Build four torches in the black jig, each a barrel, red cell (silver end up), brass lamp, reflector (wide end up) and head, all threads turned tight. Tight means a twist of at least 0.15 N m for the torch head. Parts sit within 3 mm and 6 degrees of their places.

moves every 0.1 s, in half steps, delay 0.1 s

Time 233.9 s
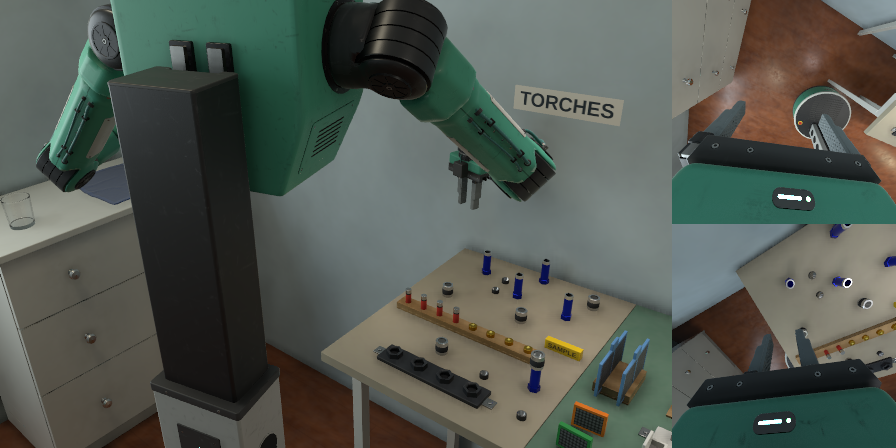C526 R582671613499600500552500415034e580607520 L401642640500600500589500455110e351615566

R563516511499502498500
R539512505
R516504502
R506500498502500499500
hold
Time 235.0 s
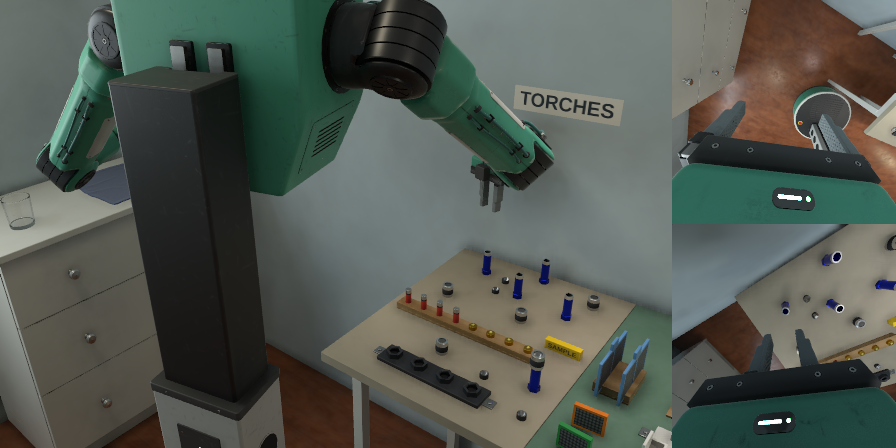C526 R592673616500600500551500414034e580604524 L401642640500600500589501455110e351615566

hold
hold
hold
R499506498e499504507 L501506497e504508505
R499520498e499518507 L501520497e504522505
R501536497e498534505 L501536497e504538505
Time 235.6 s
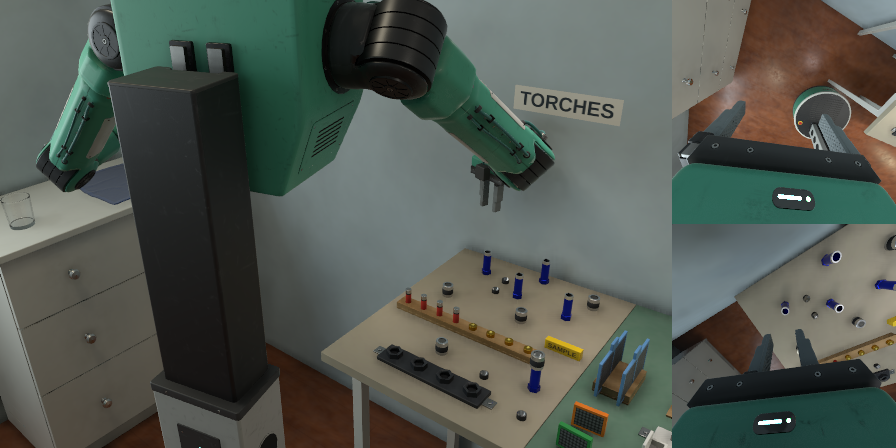C526 R592674615500600500551500414034e581606524 L401643640500600500589501455110e351617566

R501548497e496542506 L501546497e503544503
R501554497e492544508 L501552497e503546501
R501546497e494542507 L498546496e503544501
R500540496e498540505 L498540496e503544503
R500538496e498540505 L500540496e504542505
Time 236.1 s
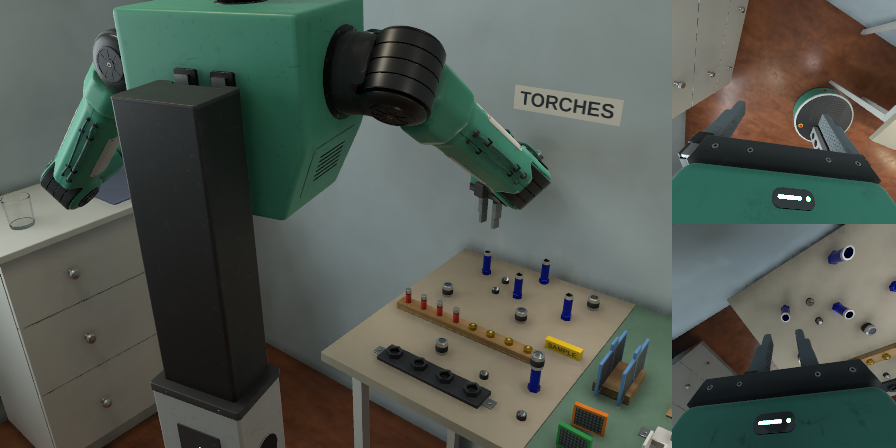C526 R592687615500600500551500414034e580618524 L401656640500600500589500455110e351629566

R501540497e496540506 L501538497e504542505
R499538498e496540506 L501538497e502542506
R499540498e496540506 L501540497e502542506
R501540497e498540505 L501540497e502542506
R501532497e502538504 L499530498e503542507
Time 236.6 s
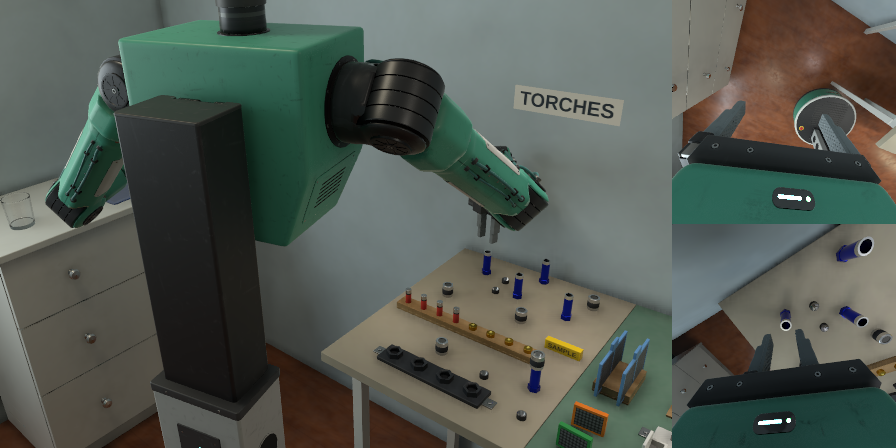C526 R592698615500600500551500414034e580629524 L401667640500600500589500455110e351640566

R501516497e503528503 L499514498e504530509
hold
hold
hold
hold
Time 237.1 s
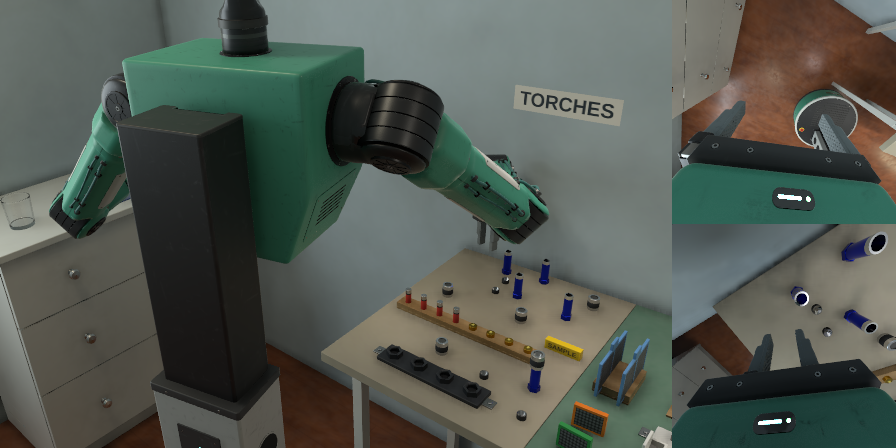C526 R592701615500600500551500414034e581632524 L401670640500600500589501455110e351644566

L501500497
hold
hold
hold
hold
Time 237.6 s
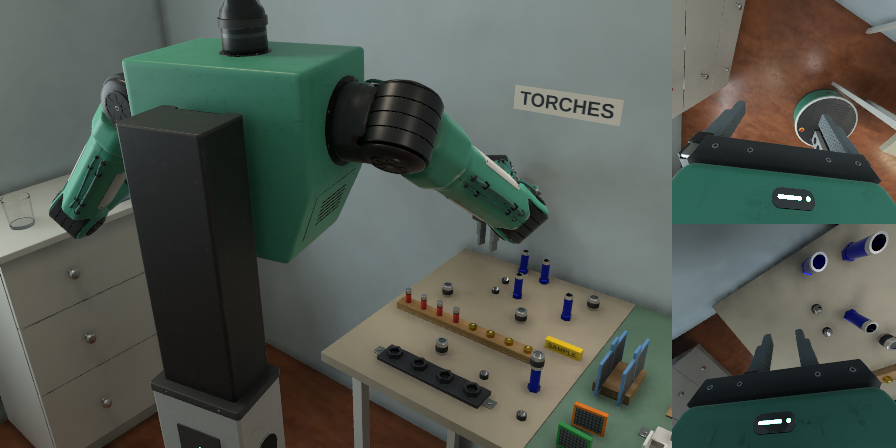C526 R592701615500600500551500414034e581632524 L401670640500600500589501455110e351644566

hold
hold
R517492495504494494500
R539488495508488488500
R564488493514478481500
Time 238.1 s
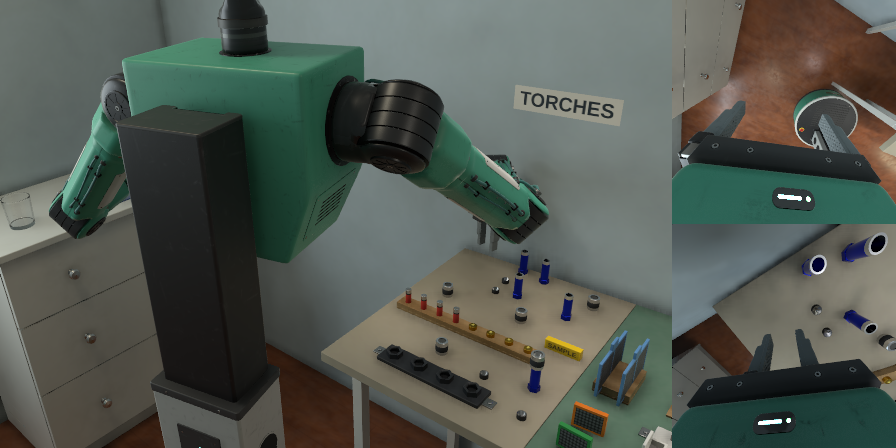C526 R594701615503600502554500416034e583632522 L401670640500600500589500455110e351644566

R582490494519472477500
R588494493520470476500
R583496496520470476500
R561504496516478482500
R535508496511488491500
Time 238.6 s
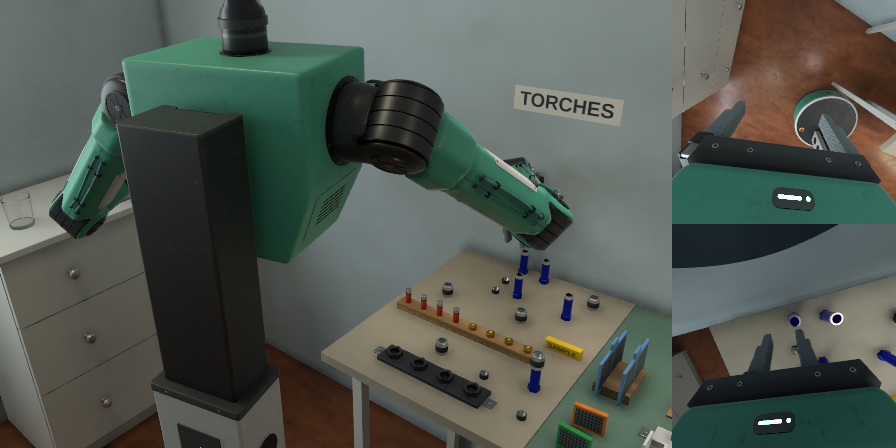C526 R613699614518597519571500430034e590631513 L401670640500600500589501455110e351644566

R516508498505494496500
R504506498
R499502498500500500500
hold
R499498498
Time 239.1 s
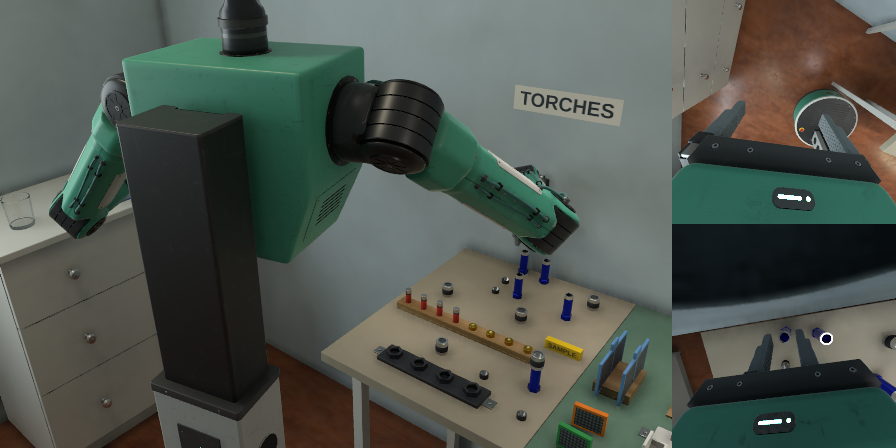C526 R617701614521595524575500434034e591632510 L401670640500600500589501455110e351644566

hold
R499502498
R499516498
R499530498
R499536498
R501530497
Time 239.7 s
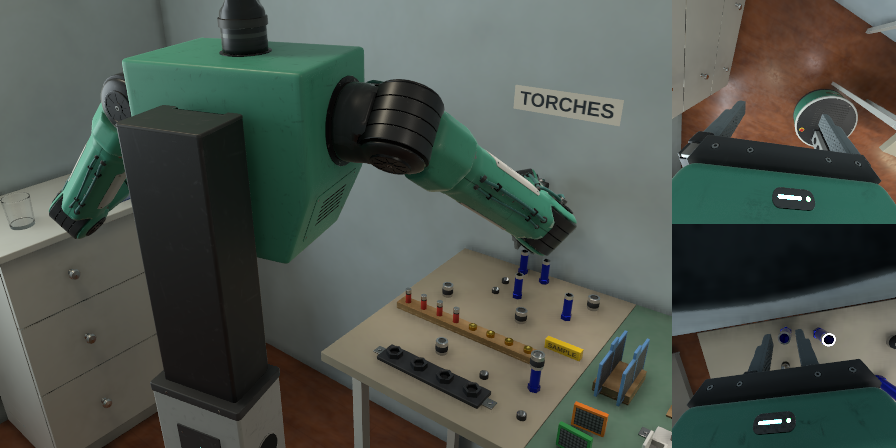C526 R617706615521595524575500434034e589633512 L401670640500600500589501455110e351644566

R498516496
R498504496
hold
R501498497500500500479
hold
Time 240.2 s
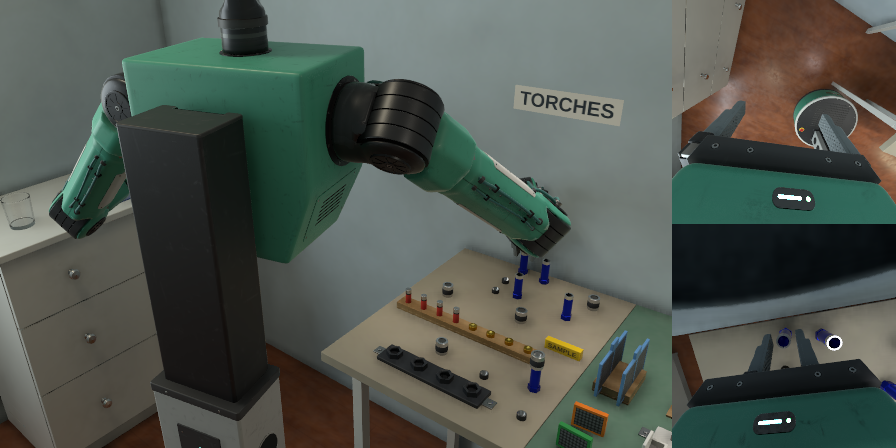C526 R617709614521595524575500434034e588634512 L401670640500600500589501455110e351644566

hold
R499498498
R498496496
R495482493
R488468486
R470462469500498500500e524496460
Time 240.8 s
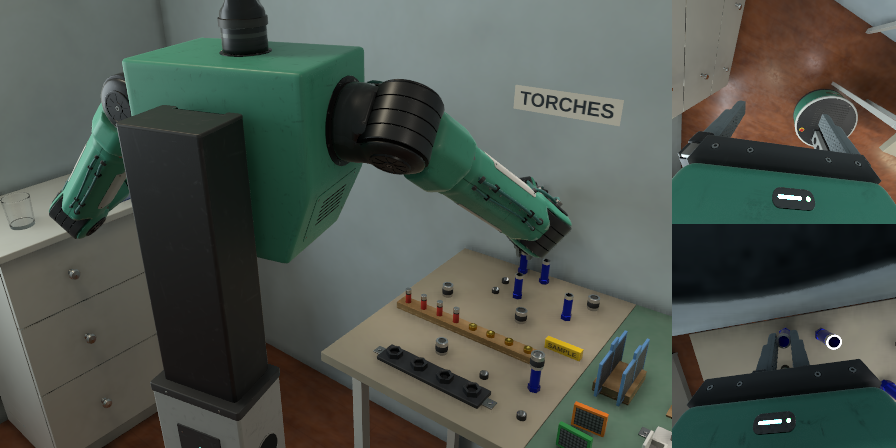C526 R617707614521595524575500434019e589634510 L401670640500600500589501455110e351644566

R451464451500496500500e527500441
R439472441e522506434
R434480436501496502500
R433486437
R433486437500496500500
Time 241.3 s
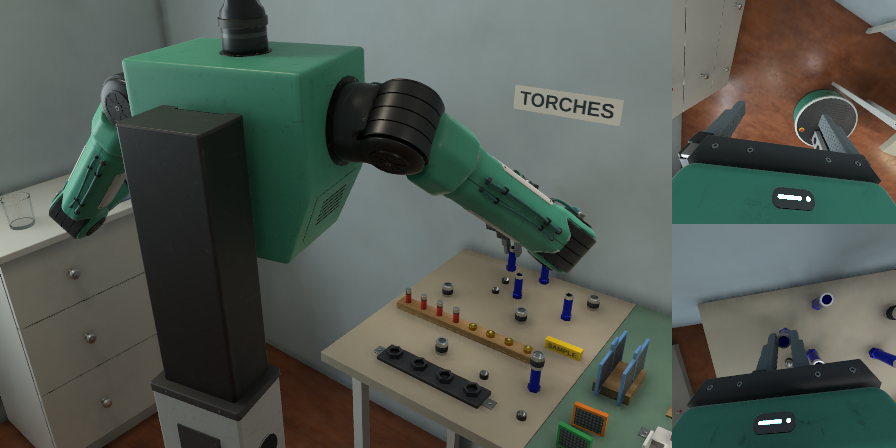C526 R603700601521595525577500436019e595635493 L401670640500600500589501455110e351644566

R433488437500496500500
R434486436498496501500
R434486436498496501500
R433486437500496500500e506498458
R433488437501496502500
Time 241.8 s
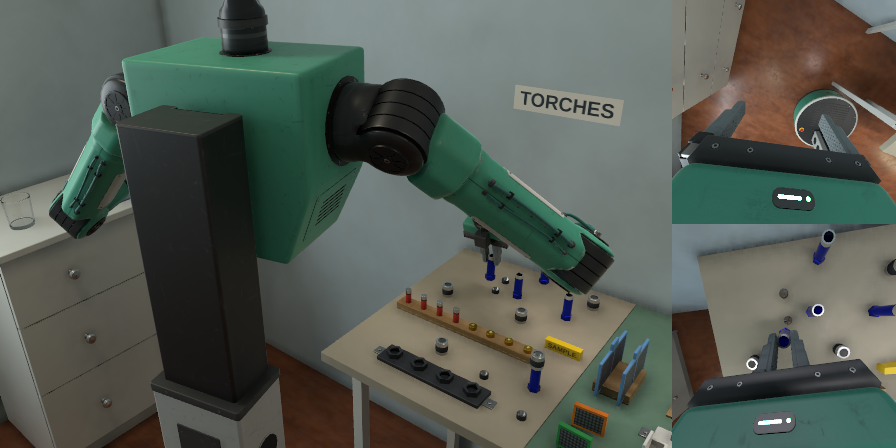C526 R585696585520595526579500439019e597636479 L401670640500600500589501455110e351644566

R434488436500496500500
R433488439500496500500
R435488438500496500500
R434488436
R433486437498496501500
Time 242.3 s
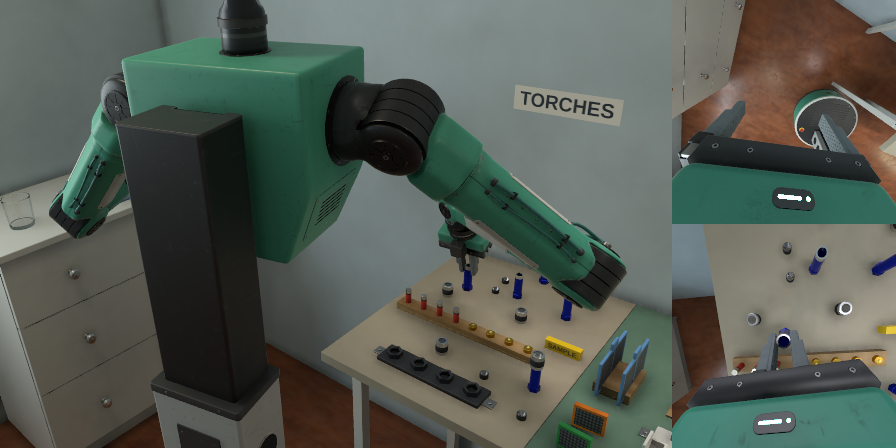C526 R568693569519594527581500442019e596637469 L401670640500600500589501455110e351644566

R433486439e496504476
R435486438500496500500e496502476
R434488436500496500500e492506475
R434486436500496500500e488510477
R434488436500496500500e486514478
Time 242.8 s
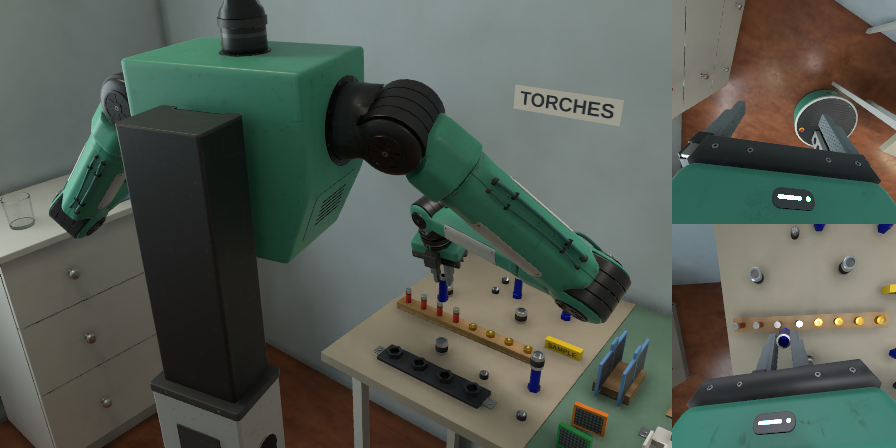C526 R552690554518595527583500444019e595638463 L401670640500600500589501455110e351644566

R433488439500496500500e483516481
R433490437
R433492439500496500500
R436506440500496500500
R439524443500496500500
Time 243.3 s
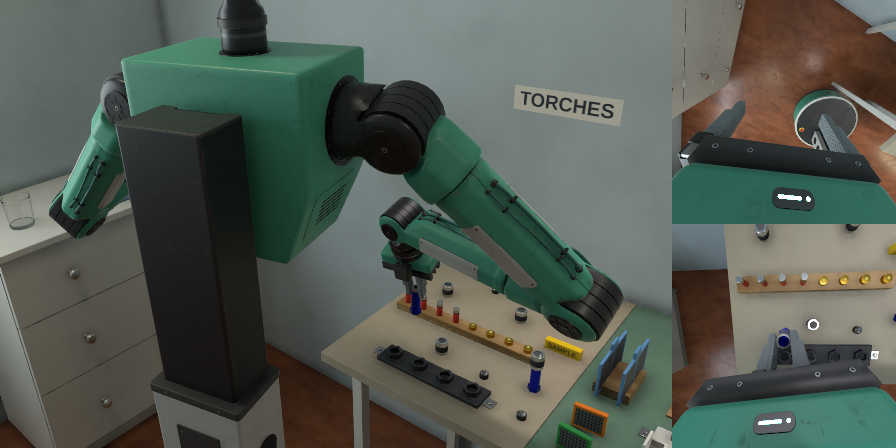C526 R535687538517594528585500447019e590642457 L401670640500600500589501455110e351644566

R452546453500496500500
R466562466499496503500e483510481
R483558481e491504489 L501498497
R494542492500498500500e495502493
R498524496
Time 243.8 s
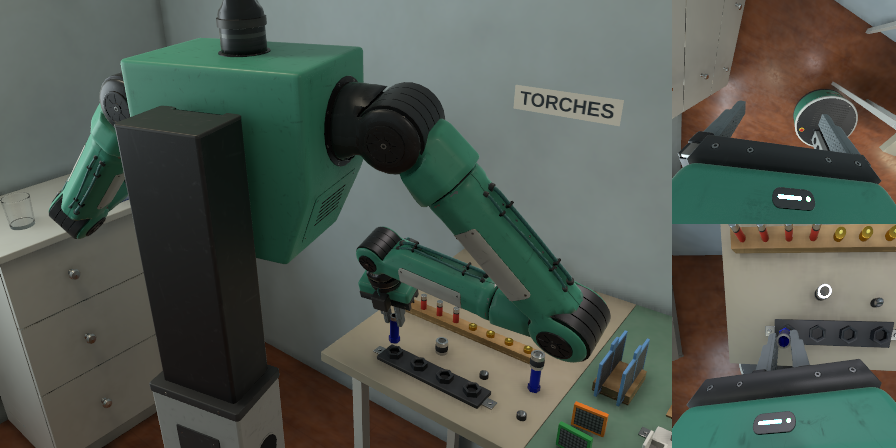C526 R524700528516595528587500450019e584646451 L401670640500600500589501455110e351644567

R499512498
hold
hold
hold
R503500497
R505502496
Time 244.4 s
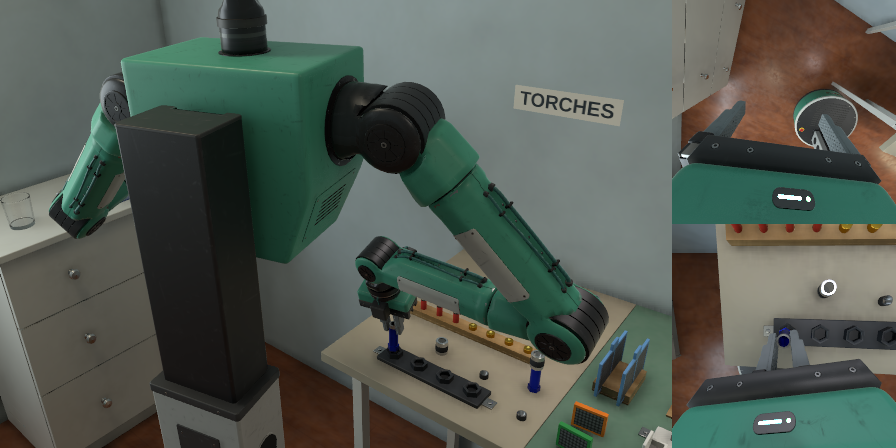C526 R523703528516595528587500450019e584646451 L401670640500600500589501455110e351644566

R502504495
R500508496
R501510497
R501510497
R499512498
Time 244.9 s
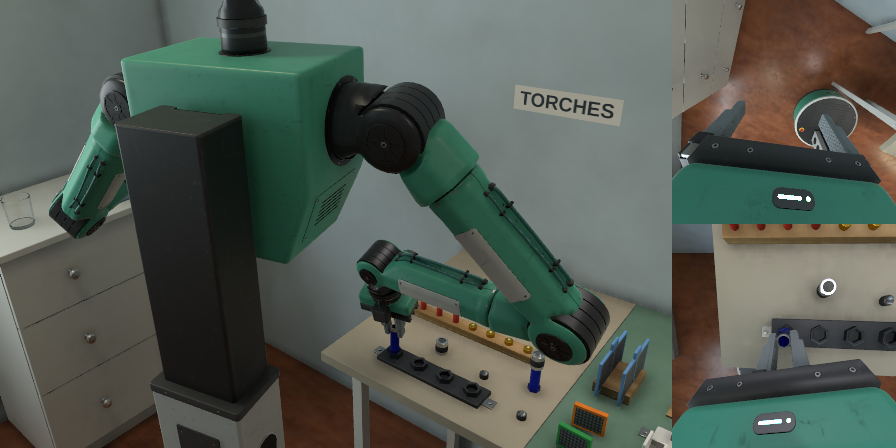C526 R524705528516595528587500450019e584646450 L401670640500600500589501455110e351644566

R499512498
R499508498
hold
hold
R501502497501500502515
hold
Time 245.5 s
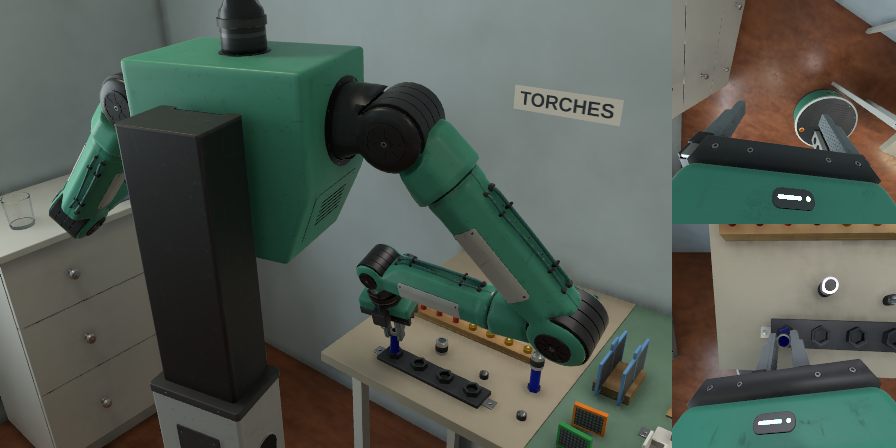C526 R524706528516595528587500450019e583646450 L401670640500600500589501455110e351644566

hold
R499498498
R499488498
R499470498
R510464504
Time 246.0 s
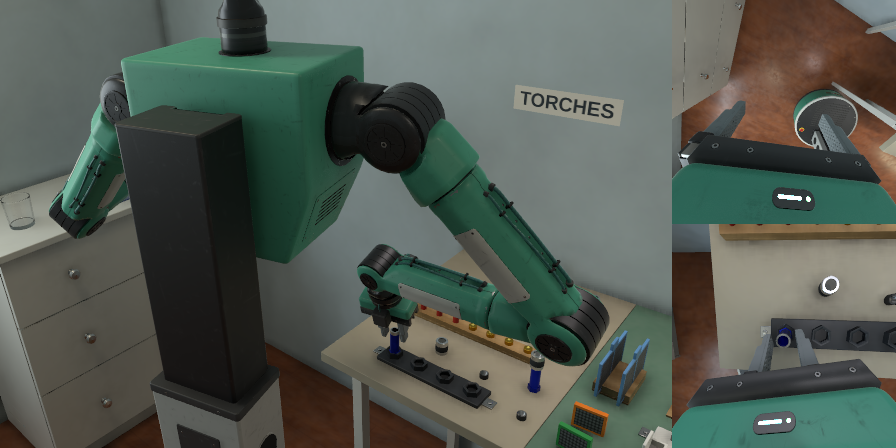C526 R524705528516595528587500450034e584646450 L401670640500600500589501455110e351644566

R529470518
R554480536500502500500e533476521
R576488553500504500500e539470527
R591494562500506500500e539468525
R592496564500506500500e533470523
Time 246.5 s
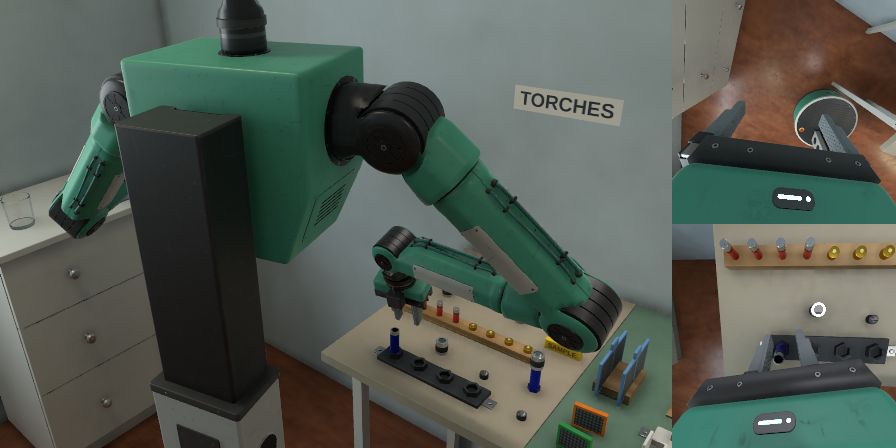C526 R534700535516595528586500449034e590642453 L401670640500600500589501455110e351644567

R592496564500506500500e530472524
R592496564502506499500e526474526
R593498563
R593498563500504500500
R592498564500506500500
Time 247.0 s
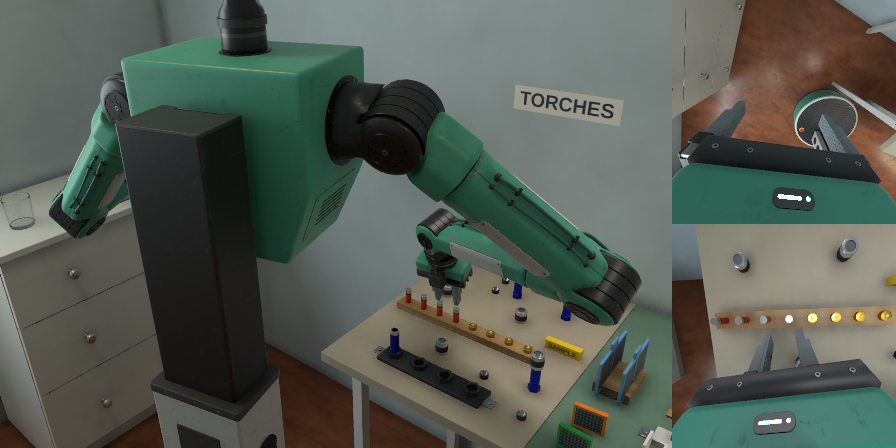C526 R561699554518595527583500445034e598633461 L401670640500600500589501455110e351644566

R592496564500506500500
R592496564502506499500
R592496564502506499500
R592498564e509490546
R592496564500504500500e508490551
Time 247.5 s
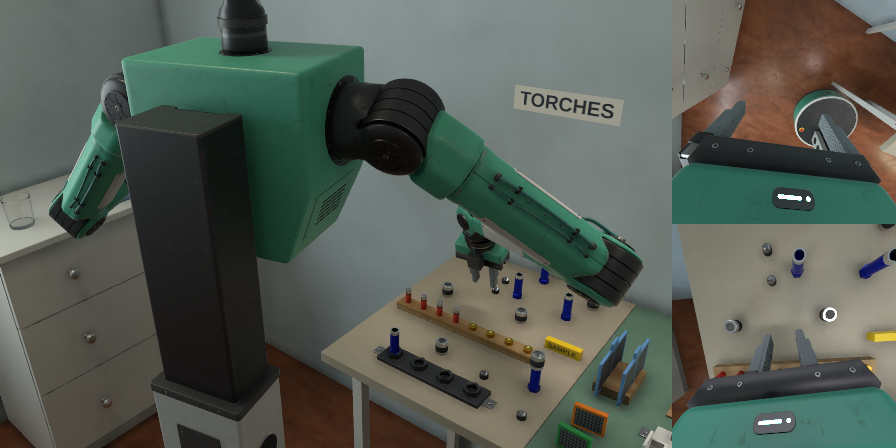C526 R583699569519595526580500441034e600632468 L401670640500600500589501455110e351644566

R592496564500506500500e503494553
R590496564502506499500e500498556
R592496564502506499500
R592496564500506500500
R588498561
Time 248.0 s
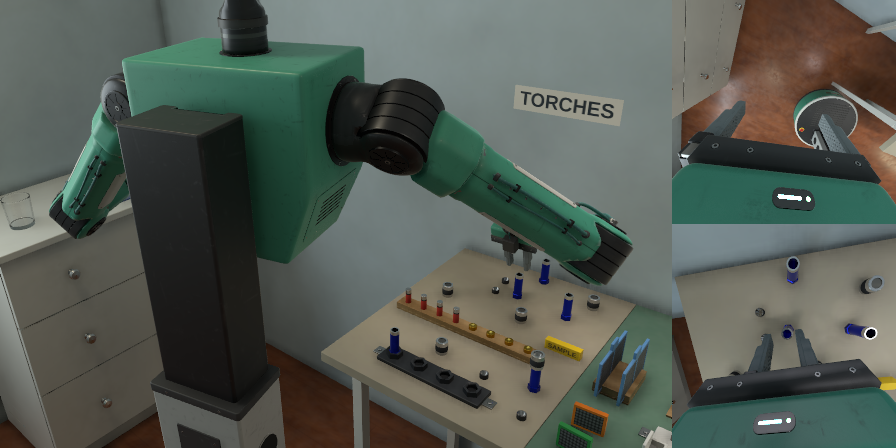C526 R607699587520595525578501437034e601630481 L401670640500600500589501455110e351644566

R583500559501504497500
R568502548501504497500
R545506531
R523510514
R508508503
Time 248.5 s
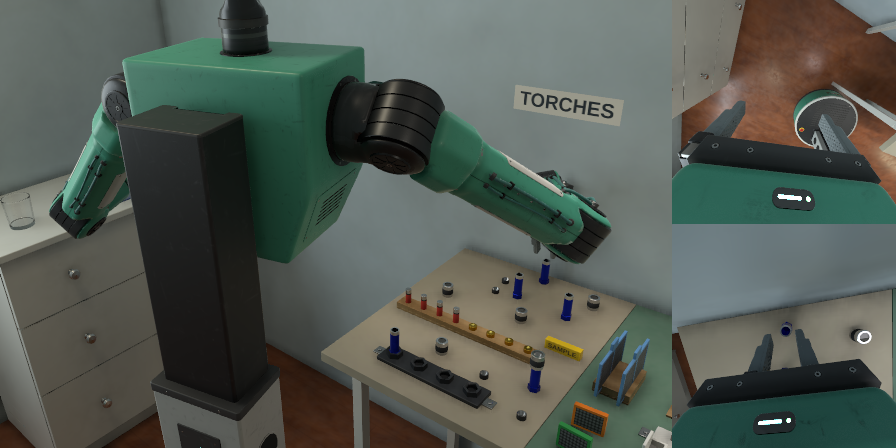C526 R627700601521595524575500434034e598629498 L401670640500600500589501455110e351644566

R501504497
hold
R499500498500502500500
hold
R499498498
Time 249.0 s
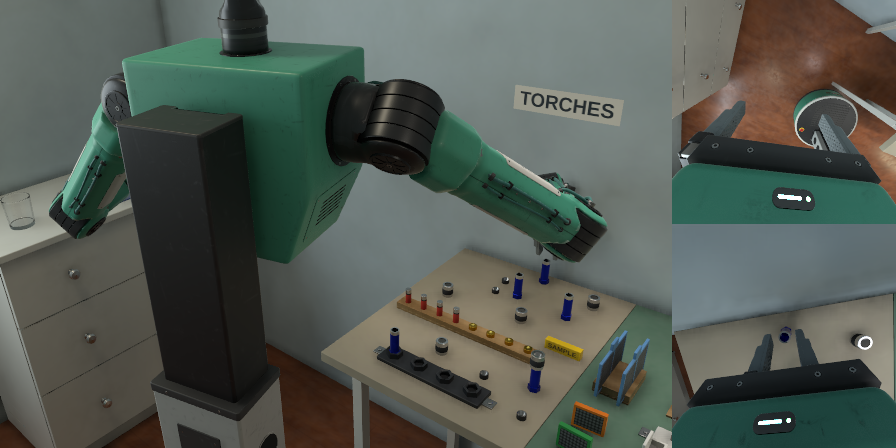C526 R627701601521595524575500434034e598629499 L401670640500600500589501455110e351644566

R501508497
R499524498
R499536498
R497534499
R499524498
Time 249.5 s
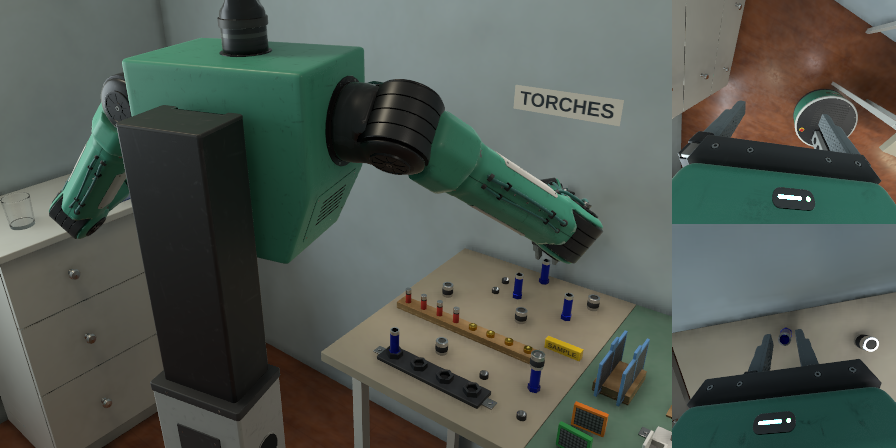C526 R628707601521595524575500434034e596631500 L401670640500600500589501455110e351644566

R499510498
hold
hold
R499498498500500500479
hold
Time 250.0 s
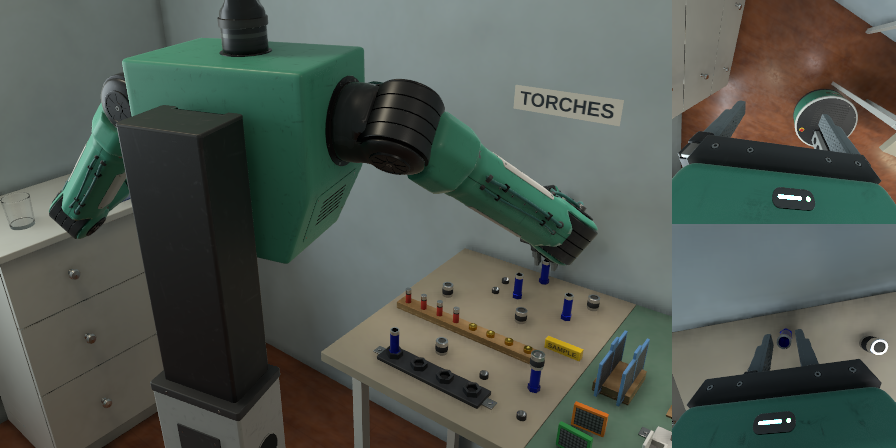C526 R627709601521595524575500434028e595632501 L401670640500600500589501455110e351644566

hold
hold
R498486496
R498468496
R497442493500498500500e522478486
R491416489e530468474
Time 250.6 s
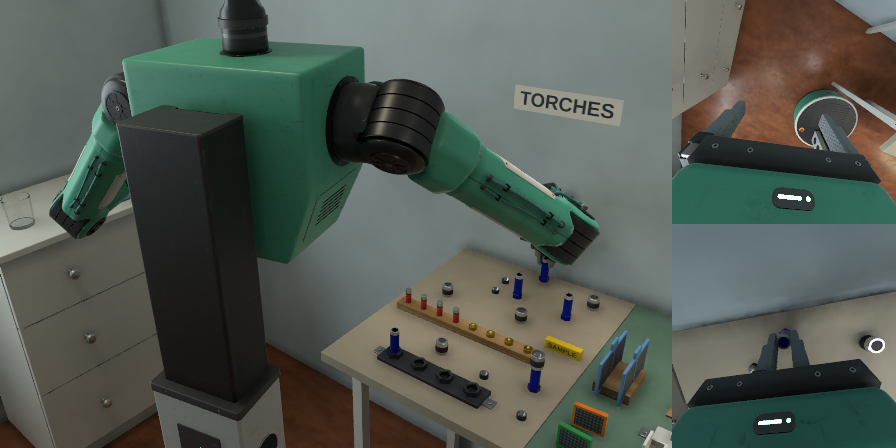C526 R627707601521595524575500434019e596631500 L401670640500600500589501455110e351644566

R477408475500498500500
R458414461500498500500
R442440444
R428470432501496502500
R422494427
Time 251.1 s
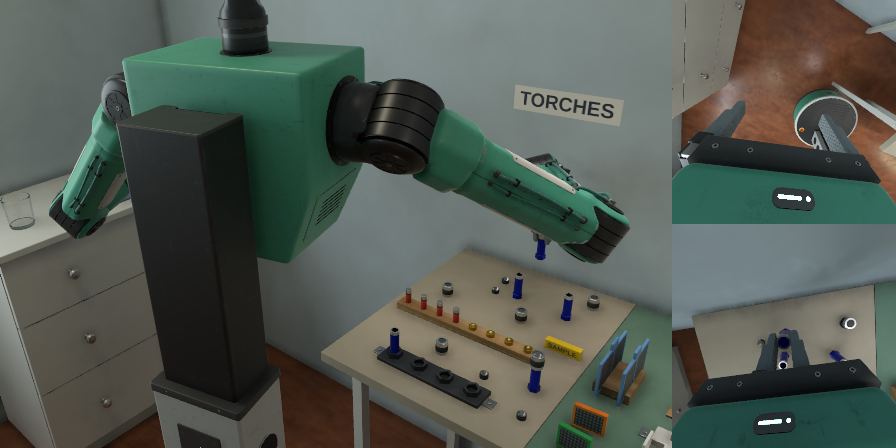C526 R619686594522594525576500435019e604625488 L401670640500600500589501455110e351644566

R419506425
R421514425498498501500e504500442
R419516425e501500445
R419514425500496500500e500498448
R419514425
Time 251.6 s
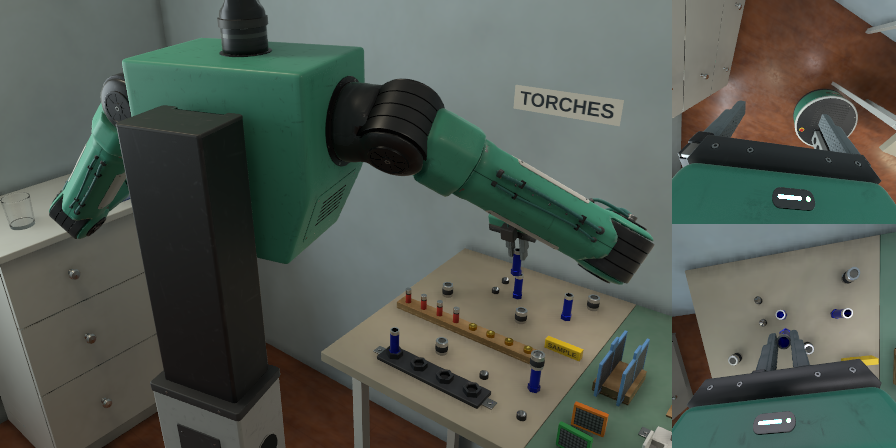C526 R597688573521595525578500437019e605625468 L401670640500600500589501455110e351644566

R421514425
R421514425499498503500
R421514425
R419516425500496500500
R420516427
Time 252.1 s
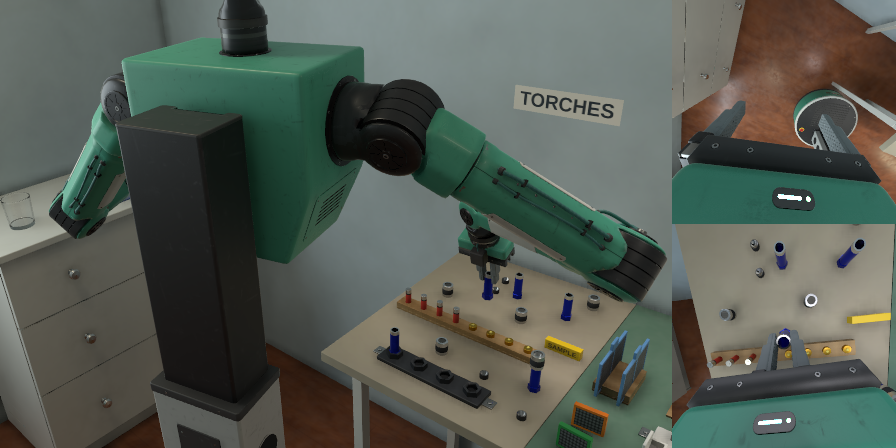C526 R576692554519595526579500439019e603625455 L401670640500600500589501455110e351644566

R421514425500498500500e489506468
R422512427500498500500
R422512427
R422514427498498501500
R421516425498496501500
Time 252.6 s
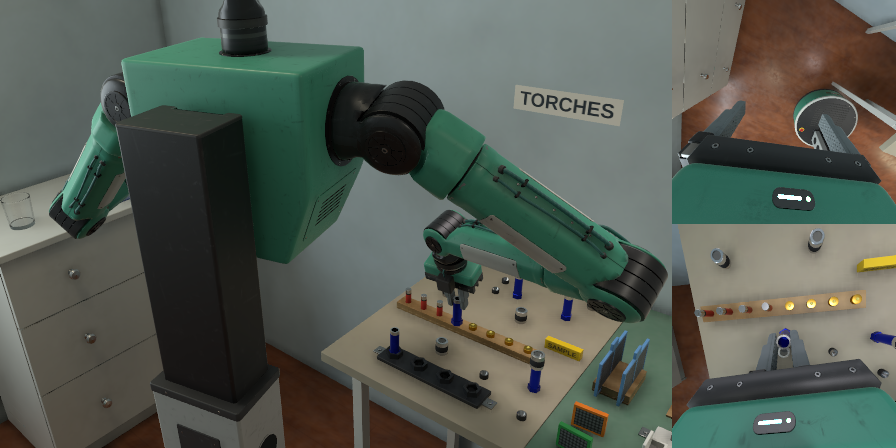C526 R555696535519594526580500441019e599629446 L401670640500600500589501455110e351644566

R424516428
R429516434500498500500e474520474
R443516446e479518481
R461518464e484514487
R482516482
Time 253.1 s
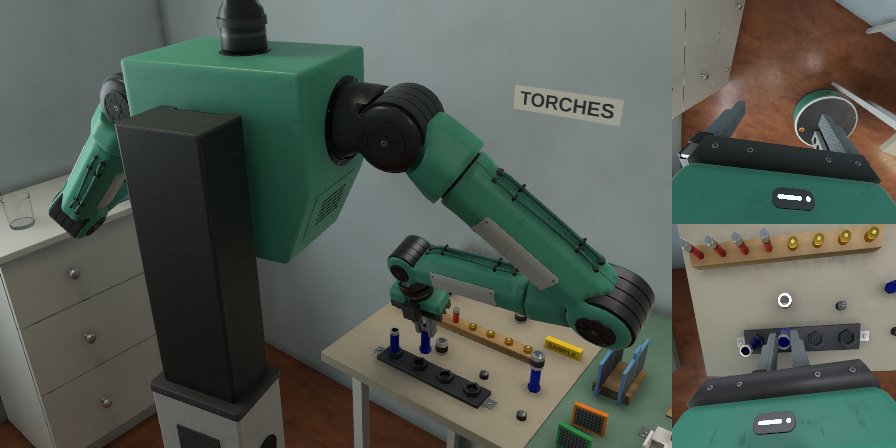C526 R538700519519595526582500442019e593634440 L401670640500600500589501455110e351644566

R493510494
R498506496
hold
hold
hold
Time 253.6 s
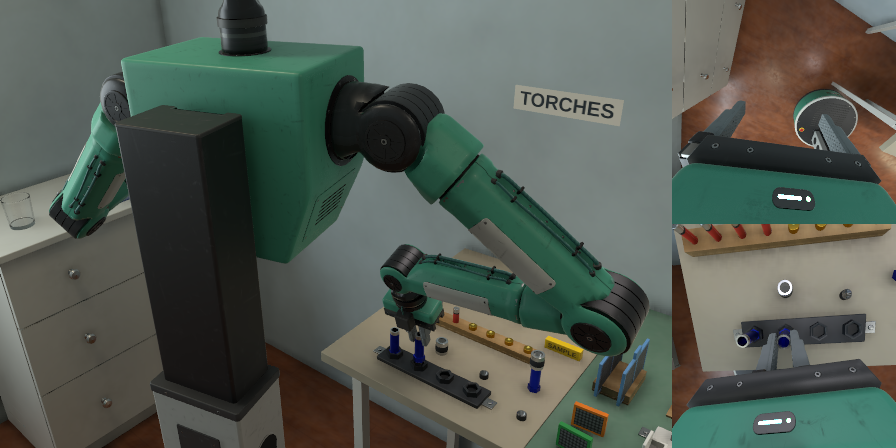C526 R536702517519595526582500442019e592634440 L401670640500600500589501455110e351644566

R499502498
R499504498500498500500
R499508498
R499510498
R499510498
R499510498
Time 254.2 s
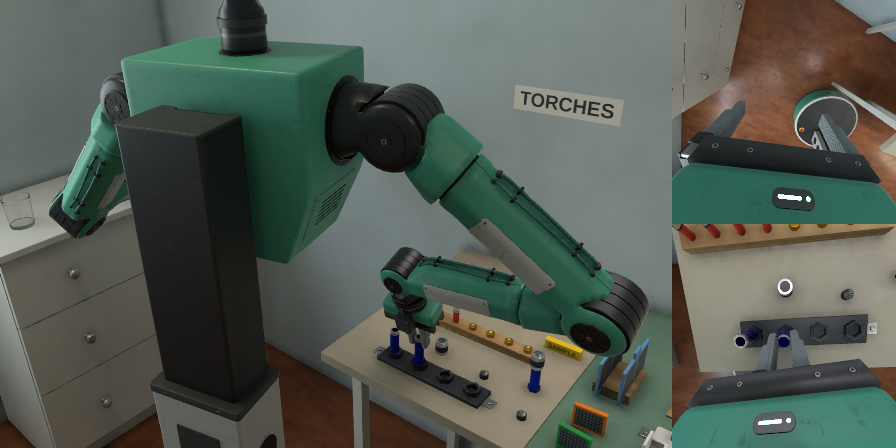C526 R536704517519595526582500443019e591635440 L401670640500600500589501455110e351644566

R501512497
R499512498
R499508498
hold
R499498498
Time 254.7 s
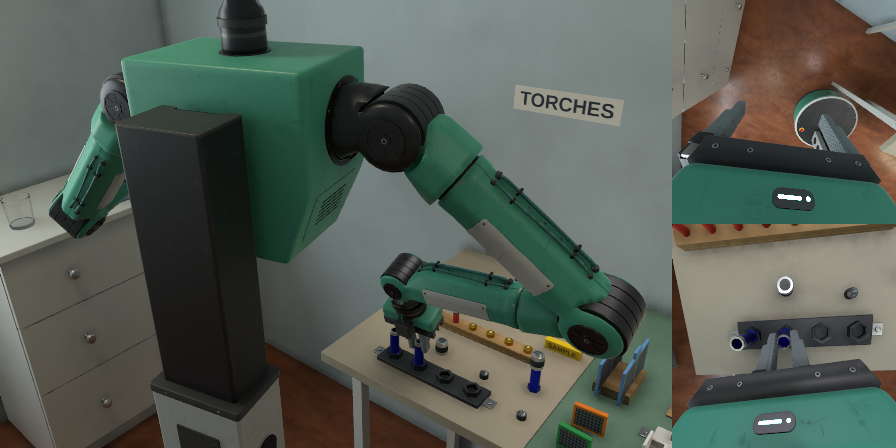C526 R536707517519595526582500443019e591635440 L401670640500600500589501455110e351643566

hold
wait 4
R501500497500500500515
hold
hold
R499498498
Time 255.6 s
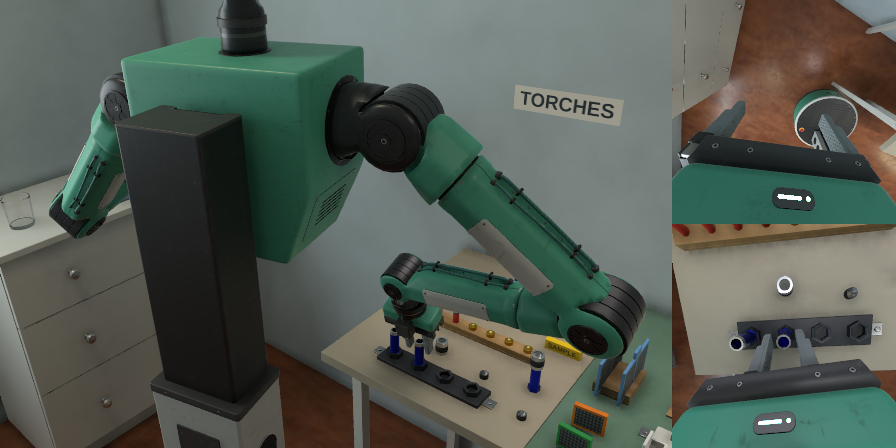C526 R536707517519595526582500443034e591635440 L401670640500600500589501455110e351644566

R499494498
R499480498
R504466500
R517466515501498502500
R533476532497494503500
R554486551493492505500
